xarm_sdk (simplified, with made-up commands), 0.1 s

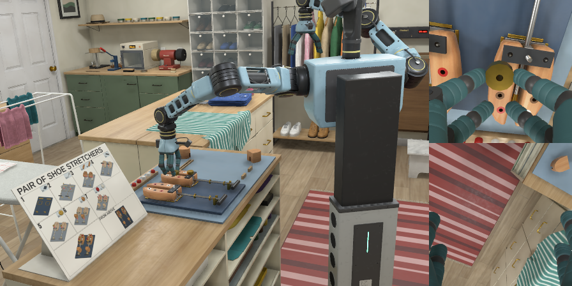R 467 62 1375, 0 0 -100, 0 100 0, 112, tips 19 -66 131, 19 66 131, -19 66 131, -19 -66 131. L 81 691 1000, 0 1 -100, -94 34 0, 22, tips 19 18 131, 19 -20 131, -19 -15 130, -19 13 130. Base. Camera -1479 617 1605, 95 -6 -31, -8 -100 -5
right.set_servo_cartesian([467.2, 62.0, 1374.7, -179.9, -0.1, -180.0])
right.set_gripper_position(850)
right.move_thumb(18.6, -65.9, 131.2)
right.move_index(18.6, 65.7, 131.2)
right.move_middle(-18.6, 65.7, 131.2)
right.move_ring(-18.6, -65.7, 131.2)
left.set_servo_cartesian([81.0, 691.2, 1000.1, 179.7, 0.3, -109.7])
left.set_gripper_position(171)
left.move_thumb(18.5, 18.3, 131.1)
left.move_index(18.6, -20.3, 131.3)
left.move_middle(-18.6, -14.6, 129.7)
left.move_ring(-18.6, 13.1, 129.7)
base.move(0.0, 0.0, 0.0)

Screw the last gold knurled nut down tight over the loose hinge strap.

right.set_servo_cartesian([467.2, 62.0, 1374.7, -180.0, 0.0, -180.0])
left.set_servo_cartesian([45.3, 695.9, 995.2, 179.8, 0.2, -73.8])
left.set_gripper_position(57)
left.move_thumb(18.5, 13.6, 129.2)
left.move_index(18.6, -12.1, 128.5)
left.move_middle(-18.6, -11.9, 128.4)
left.move_ring(-18.6, 9.9, 128.5)
base.move(0.0, 0.2, 0.0)
